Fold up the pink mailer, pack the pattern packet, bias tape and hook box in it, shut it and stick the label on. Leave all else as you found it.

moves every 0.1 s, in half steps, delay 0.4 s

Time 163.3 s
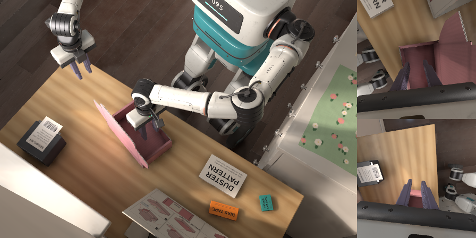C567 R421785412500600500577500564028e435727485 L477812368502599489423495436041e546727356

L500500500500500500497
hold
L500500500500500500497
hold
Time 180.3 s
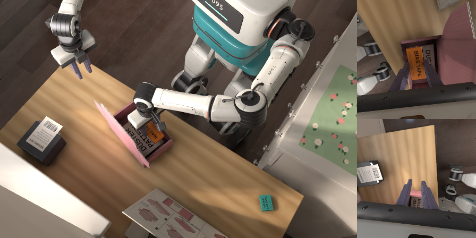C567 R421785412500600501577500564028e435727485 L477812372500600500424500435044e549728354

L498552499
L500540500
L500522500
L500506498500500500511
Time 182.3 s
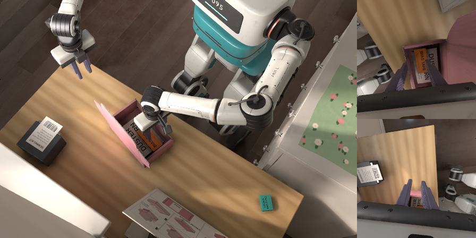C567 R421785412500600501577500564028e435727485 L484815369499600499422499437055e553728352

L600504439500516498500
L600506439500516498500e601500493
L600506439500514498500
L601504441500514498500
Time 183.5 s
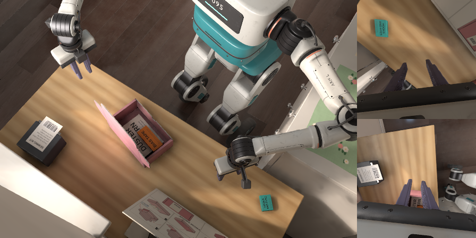C567 R421785412500600501577500564028e435727485 L549818331499600500405499469059e618733347

L577504454500516500500
L559502464500512498500
L534502479
hold
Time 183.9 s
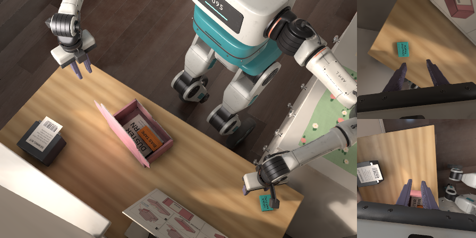C567 R421785412500600501577500564028e435727485 L571819318499600500402499481061e633737354

L500500500
hold
L498506500500500500497
L498536500500504500500
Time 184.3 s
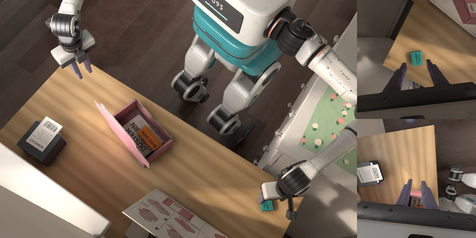C567 R421785412500600501577500564028e435727485 L581819311500600500401500488061e639739358

L498568500500508500500
L500572500
L500556500498502500500
L500530500
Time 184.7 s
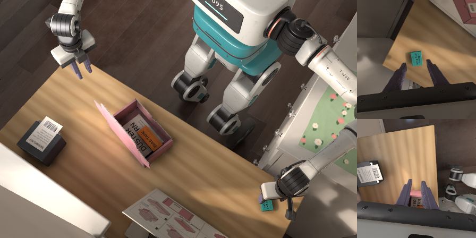C567 R421785412500600501577500564028e435727485 L581821311500600500401500489059e638739358

L500508500500500500497
hold
L500498500500500500497
hold
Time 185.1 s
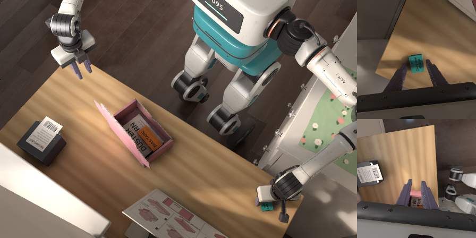C567 R421785412500600501577500564028e435727485 L581835311500600500400500492058e635739356

L500500500500500500497
hold
L500500500500500500497
hold
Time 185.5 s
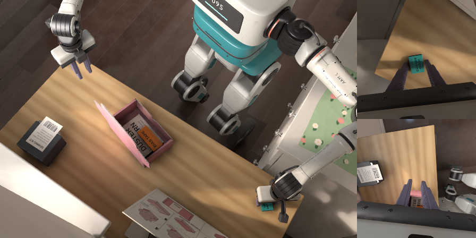C567 R421785412500600501577500564028e435726485 L581835311500600500400500492052e635739356

L500500500500500500497
hold
L500500500500500500497
hold
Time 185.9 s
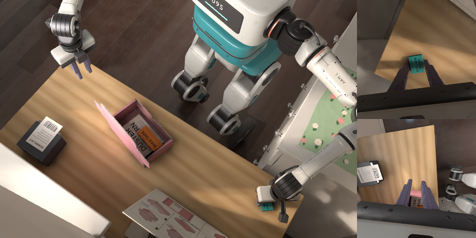C567 R421785412500600501577500564028e435727485 L581835311500600500400500492046e635739356

L500500500500500500497
hold
L500496500500500500497
L497470503
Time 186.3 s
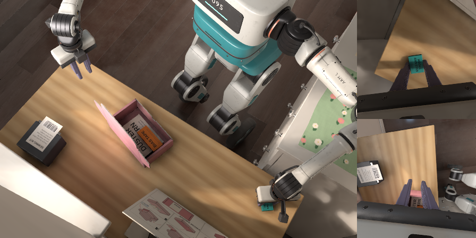C567 R421785412500600501577500564028e435727485 L581835311500600500400500492040e635739356

L491442506
L473440523500496500500
L451452543500490500500
L431466561500486500500
Re502500500 L415474573500482500500e465482478
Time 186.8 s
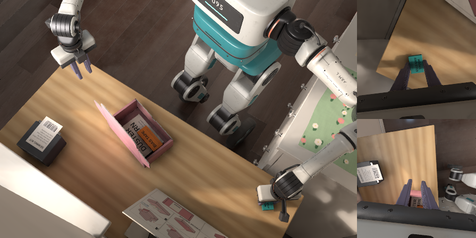C567 R421785412500600501577500564028e435727485 L581830312500600500400500492039e636739356

L407480579502482500500
L400478579500482500500
L400484579502484500500
L399488575502484501500
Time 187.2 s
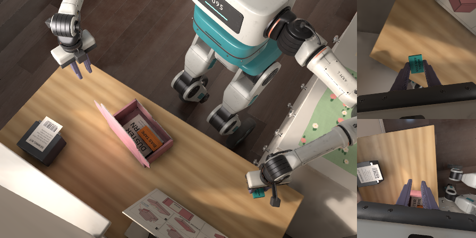C567 R421785412500600501577500564028e435727485 L568821323500600499401500484039e635738356

L399488573500484502500
L399488573500486502500
L397488572500486502500e388480483
L396490568500486502500e385478492
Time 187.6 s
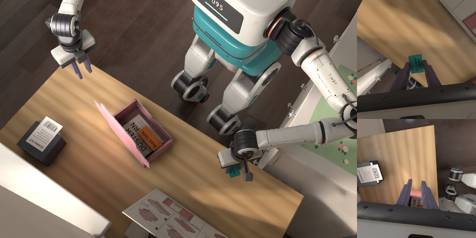C567 R421785412500600501577500564028e435726485 L547816339501600499404501471039e621733348

L396492568502486501500e383480503
L396492568502486501500
L394492568500486502500
L393492566500486502500
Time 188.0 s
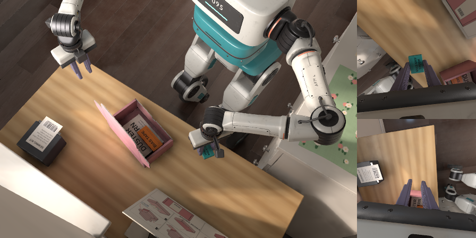C567 R421784412500600501577500564028e435726485 L524814355501600499408500461039e598728342

L393494564500484502500
L392498561499484502500
L393500556499484502500
L396500553500484502500
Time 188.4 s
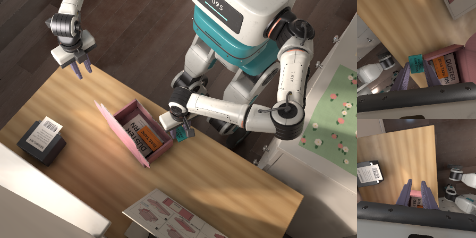C567 R421785412500600501577500564028e435726485 L500812370501600500413501451039e571725345

L410502544500486502500
L432502532499490502500
L463500516499494502500
hold
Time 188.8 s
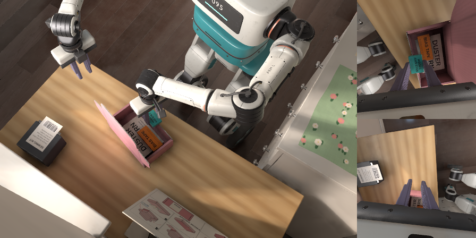C567 R421785412500600501577500564028e435726485 L477812384501600500420501440039e547727356

hold
hold
hold
hold
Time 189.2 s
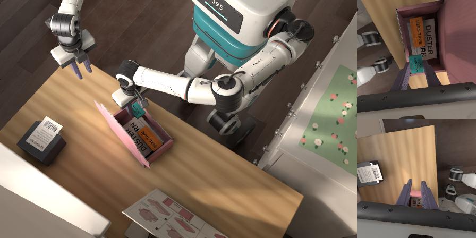C567 R421785412500600501577500564028e435726485 L464812390501600500424501435039e534730366

L500500498
hold
L500500498
hold
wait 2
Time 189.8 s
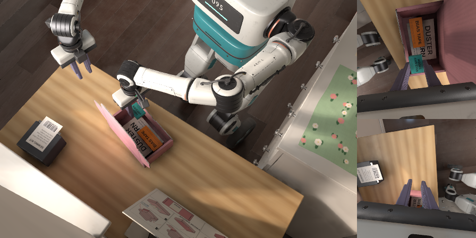C567 R421785412500600501577500564028e435726485 L464812390500600500424500435039e534730366

L491528490500498500500e493510506
L483556482
L485566483
L491564488
L495554495
L498542499500498502500
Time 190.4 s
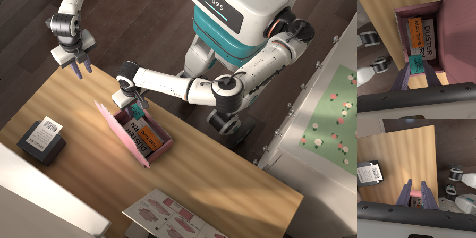C567 R421784412500600501577500564028e435726485 L464814389500600500424500435039e533731367

L500524500
L500506500500500500511
L500500500
hold
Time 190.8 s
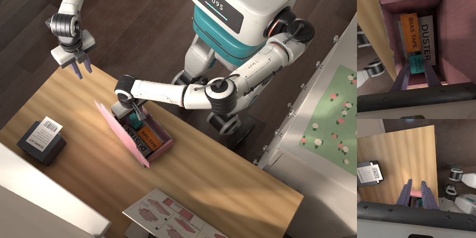C567 R421785412500600501577500564028e435726485 L461828386500600500425500434039e531739369

hold
L500492500
L502462501
L507430502
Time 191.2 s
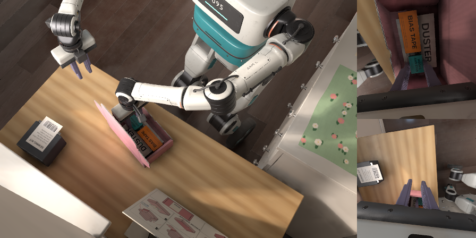C567 R421785412500600501577500564028e435726485 L461831386500600500425500434039e531741369

L516412504
L524410504500500500496
L529408491
L530404472
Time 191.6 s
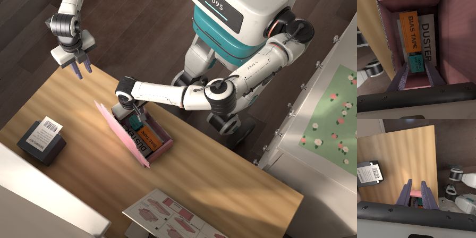C567 R421785412500600501577500564028e435726485 L461828386500600500425500434050e531739369

L528404456
L522406449500500498497
L516408442
L513412437500500498497
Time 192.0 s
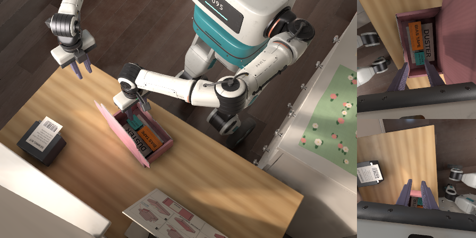C567 R421785412500600501577500564028e435726485 L466808386499600500425499434046e537727364

L506420434e515466502
L501430432500500500497
L497444439
L493460450
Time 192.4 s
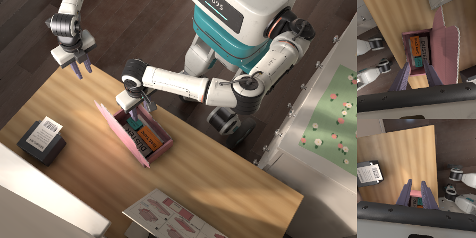C567 R421785412500600501577500564028e435726485 L471784373500600500425500434040e546716359

L495480472
L498494490
hold
hold
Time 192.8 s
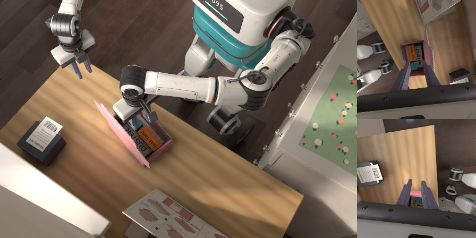C567 R421785412500600501577500564028e435726485 L472771361500600500425500434037e547712360

hold
hold
L500500502
hold
hold
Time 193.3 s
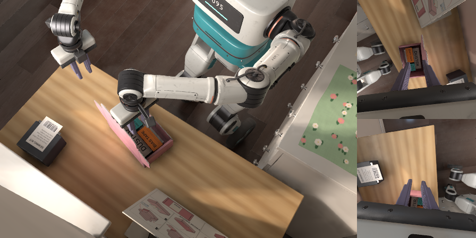C567 R421785412500600501577500564028e435726485 L471768357500600500425500434037e546711361

hold
L477508481501500498496
L458518465503500497491
L466538472
L483552484500500500487
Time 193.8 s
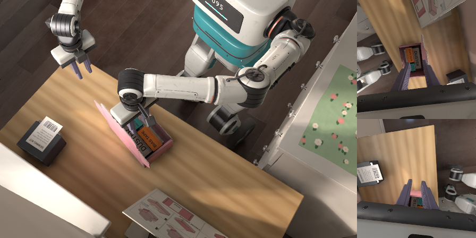C567 R421785412500600501577500564028e435726485 L471768357500600500425500434037e546711361

L494558493498500500500
L498556499498500500476
L500536500
hold
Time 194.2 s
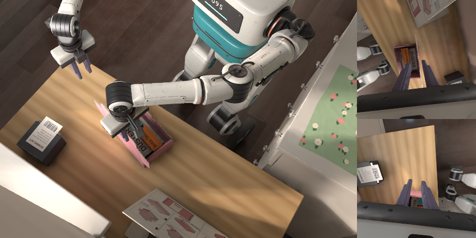C567 R421785412500600501577500564028e435726485 L465774352501600502425502434024e537716367

hold
L500512498500498500500
L505512503492498508500
L510514508484498517500
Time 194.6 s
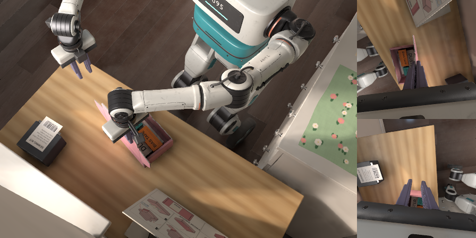C567 R421784412500600501577500564028e435726485 L465782351501600501425501434002e537720365

L515516511481500521500
L515518511476500527500
L515518511471498532500e574474467
L518520512468498535500
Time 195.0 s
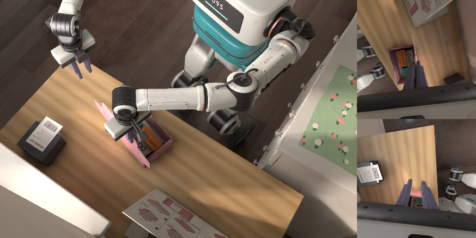C567 R421785412500600501577500564028e435726485 L465782352496600496425494434002e541719362

L515520509465500540500
L514522507461500543500
L510522506463500540500
L507520502470500535500
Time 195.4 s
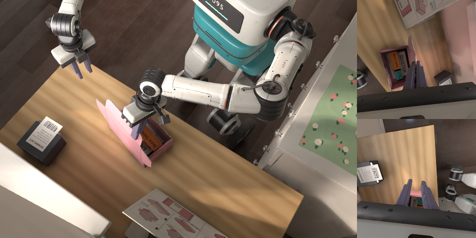C567 R421785412500600501577500564028e435726485 L468782354473593476430463438002e557713353

L502516501484500519500
L500512498498500500512
L491508488519498477500e503508495
L485502481538498455524e493522496
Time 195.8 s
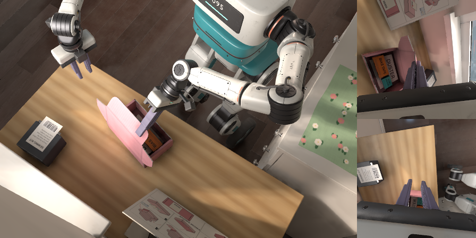C567 R421784412500600501577500564028e435726485 L470784357445568451449426455002e566712350

R507502480 L482502480544500447500e470526504
R521502451500498498500 L483500484543502450500e445516518
R532500432 L499490480534500464500
R536502423502498500500 L527488460516500483500
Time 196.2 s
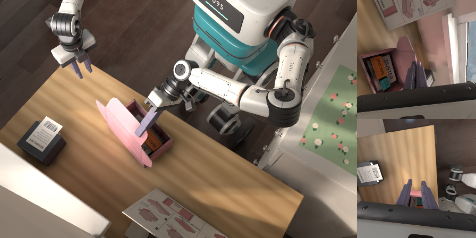C567 R421784412500600500577500564028e435726485 L469783355449572454446431452002e566714349

R535502425502498500500 L541496444510500489500
R531502434502498500500 L540502445514500484500
R518502458500498500500 L526508456521500476500
R506502482 L514512467524500471500
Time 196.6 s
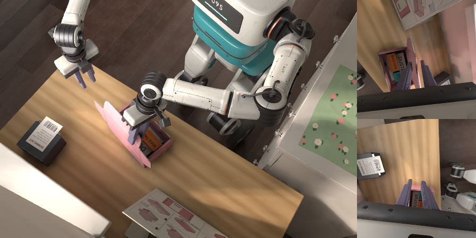C567 R426785401501600501576499565028e438726476 L468783351476595479429468437026e558718351

R499500496 L512512474524500471500
L507506486514500482500
L503502495504500493500
hold
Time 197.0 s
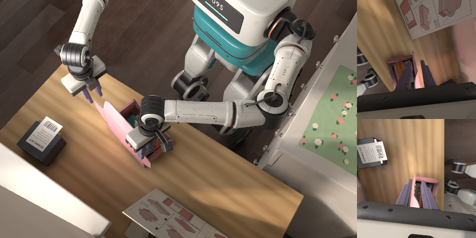C567 R432785389501600502575498566028e447726461 L476784340490599492426487434026e559720350

hold
hold
hold
hold
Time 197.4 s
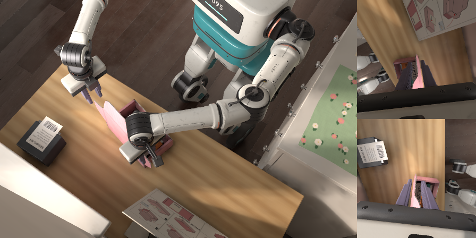C567 R432785389501600502575498566028e447726461 L477785338502600502425503434026e548723355

L501500498
hold
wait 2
R500530502497500503497 L500530500497500503500
R502558501495500503500 L500558502495500505496
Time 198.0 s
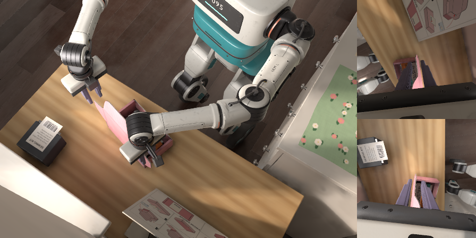C567 R431785389501600502575498566028e447726461 L477785337502600501425502434026e549723355

R502562500 L499562502
R501550498 L499550502500500502474
R500530498500500502475 L499530502
hold
hold
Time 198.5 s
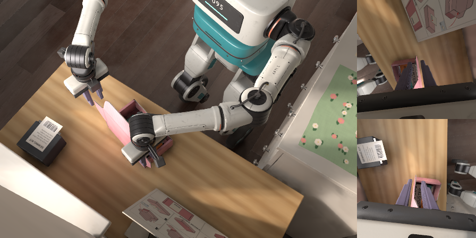C567 R432791390499600500575501566028e445729463 L477791337500600499425499434026e551725353

R502500501500504498500 L500500502500496500500
R507500504500522498500 L505500505500476500500
R515500509500546498500 L509500512500454500500
R521500509498564499500 L513500517500436500500
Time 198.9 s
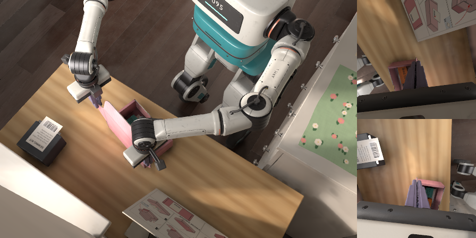C567 R432798389499600500575501566002e444733464 L477798337499600499425499434002e551729352

R525500508498576499500 L512500524500424500500
R528500503498586499500 L509500529500414500500e512486497
R531500500498590499500 L506502532500410502500e510484498
R534502497494592501500 L503502534500408506500e516484496
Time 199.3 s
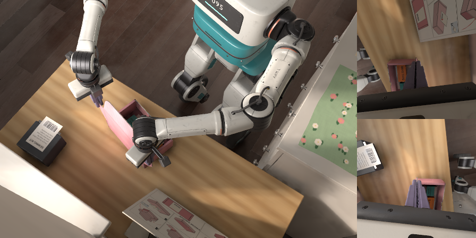C567 R433798390499600500586501551002e444732465 L478798339499600499438499421002e553728352

R536504497489592505500e493486514 L503504536497410511500
R536506497482588509500e489490521 L501508537494414518500
R534510497476582512500e489494521 L503512534492418525500
R531516500469566516500 L506518532489434532500
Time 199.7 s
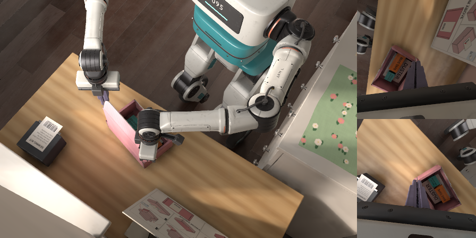C567 R439798392498600499600502491002e442732467 L480799344498600498496498400002e556726350

R528520505466546521500 L511522526484454535500
R524524513466524527500 L518526520478474536500
R519530518467510533500 L522532515472490536500
R517534518468504537500 L522538513470496535500
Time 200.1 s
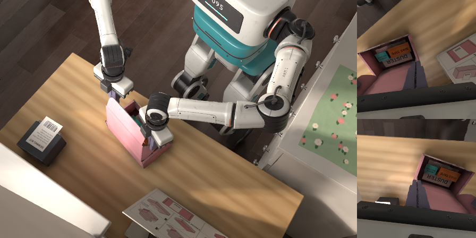C567 R447800391488599490573502432002e440730471 L480800352487599489558498419002e562722348

R513536517470502537500 L519538510470498535500
R509532512471502532500 L514536507473498532500
R506526509476502527500 L512530505478498526518
R503514505486502516500 L507518502487498516500
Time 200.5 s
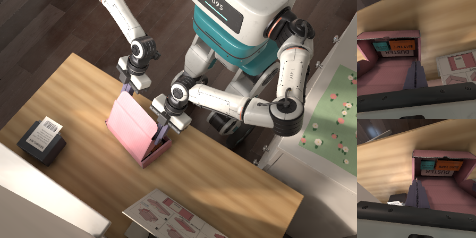C567 R453805393464588469558495419002e438730476 L483805358464588468573505432002e570722346

R500504502
L501504496500498500500
L504498499501502498500
L522480515504514493500
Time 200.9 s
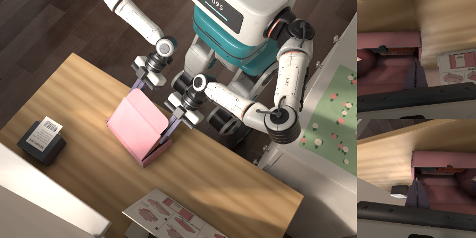C567 R456812396445568452560492420002e439738472 L486812361444568452571509430002e570733344

L543466524509528487500e578450489
L551470508519530487500e619456490
L545480482530524488509e646478496
L530480465536520489500e628488507
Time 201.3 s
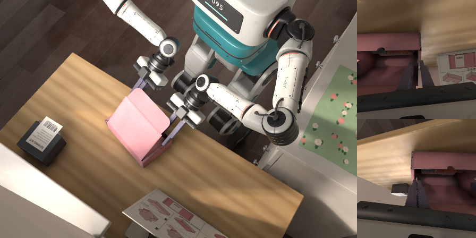C567 R456813396443566451559491420002e439739472 L487813361443566451571509430020e570734344

L513472462537514491531e585496511
L491464463534510489500e534502506
L475460465534506487526e491508498
L458468480535506485500e457502492
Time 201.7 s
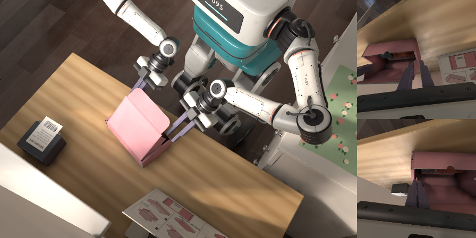C567 R456813396443566451559492420002e439739472 L497807362442577472557514419020e594727342

L446488497539506482522e421502491
L431508513542506479500
L420526525544506478508
L427544529537506484500
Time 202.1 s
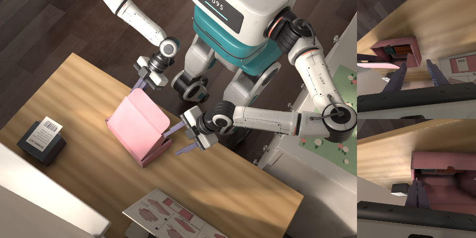C567 R456813396443566451559492420002e439739472 L496799353447585498553531421071e604727343

R500502500498500500518 L446560524525502492500
L470570514511500495500
R500500500500500500517 L487572505
R516484514505488495500e490474519 L496554501e492518502
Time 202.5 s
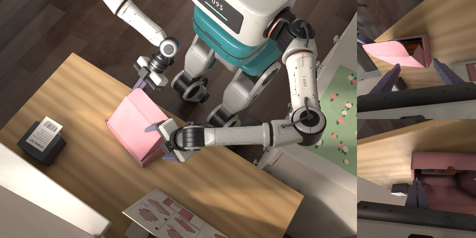C567 R456813396443566451559492420002e439739472 L481800355461588529555547431100e581730342

R542456537512472489504e479444549 L504534499e500510502
R556444550524476480500e487432545
R559440547537496474500
R563444529537506476495
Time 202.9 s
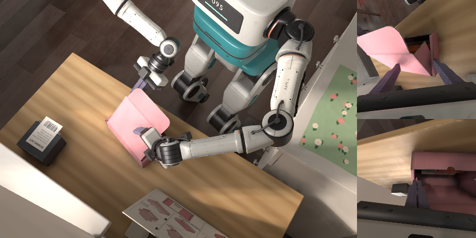C567 R456813396443566451559492420003e439740471 L473813359466585540556553436099e568740345

R560454501527506483500
R558464469513502495500
R560470437501502504500e553476418
R559478423489502513500e565478413
